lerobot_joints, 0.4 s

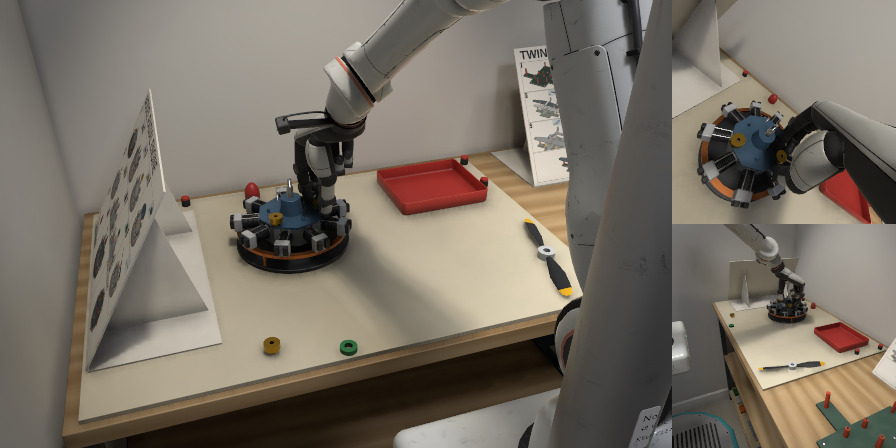R joints -11 19 109 -21 19 16, 683 128 100, 0 -1 -100, 100 8 0, 31, tips 21 40 176, 34 92 178, 9 93 178, -14 58 94, -30 55 85. Torso joints 508. Base. Camera -248 370 628, 82 -24 -52, -29 -96 -2
{"j1.pos": -11.3, "j2.pos": 18.8, "j3.pos": 108.7, "j4.pos": -21.2, "j5.pos": 18.9, "j6.pos": 16.0, "grip.pos": 23, "thumb_x.pos": 21.2, "thumb_y.pos": 40.2, "thumb_z.pos": 176.4, "index_x.pos": 33.8, "index_y.pos": 92.5, "index_z.pos": 177.8, "middle_x.pos": 8.6, "middle_y.pos": 93.0, "middle_z.pos": 177.8, "ring_x.pos": -14.3, "ring_y.pos": 57.5, "ring_z.pos": 93.6, "little_x.pos": -30.3, "little_y.pos": 55.3, "little_z.pos": 84.5, "t1.pos": 507.9, "forward.pos": 0.0, "left.pos": 0.0, "turn_left.pos": 0.0}

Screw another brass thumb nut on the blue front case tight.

{"j1.pos": -9.2, "j2.pos": 19.1, "j3.pos": 108.4, "j4.pos": -0.2, "j5.pos": 17.7, "j6.pos": -10.2, "grip.pos": 23, "thumb_x.pos": 21.6, "thumb_y.pos": 40.2, "thumb_z.pos": 176.4, "index_x.pos": 33.8, "index_y.pos": 93.1, "index_z.pos": 178.3, "middle_x.pos": 8.6, "middle_y.pos": 93.4, "middle_z.pos": 177.8, "ring_x.pos": -14.3, "ring_y.pos": 57.6, "ring_z.pos": 93.7, "little_x.pos": -29.9, "little_y.pos": 55.2, "little_z.pos": 84.4, "t1.pos": 507.9, "forward.pos": -0.1, "left.pos": -0.2, "turn_left.pos": 0.0}
